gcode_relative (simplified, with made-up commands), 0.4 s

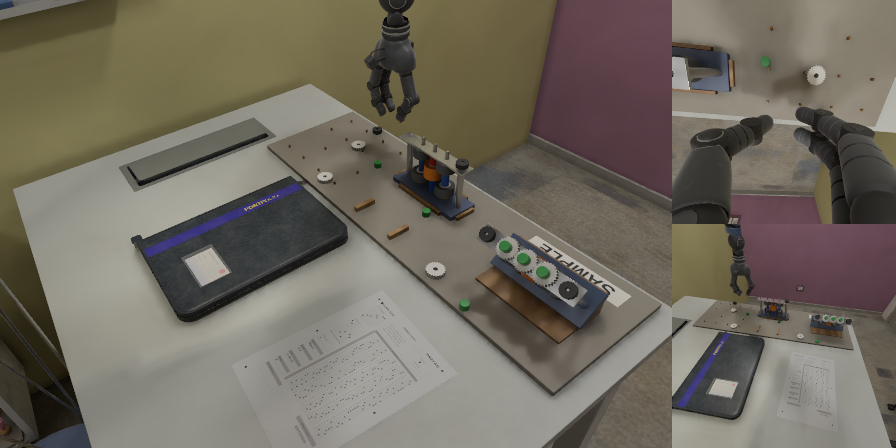R 850 -628 121, 1 2 -100, 61 79 3, 28, tips 0 -26 176, 15 24 178, -15 25 178. Base. Camera -230 -836 705, 72 25 -65, 27 -96 -7

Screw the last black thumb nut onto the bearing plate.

G91 G1 X54.9 Y44.8 Z-44.5 A0.0 B-0.1 C28.1 S27.4
M100 (base) 0.0 -0.1 -0.1
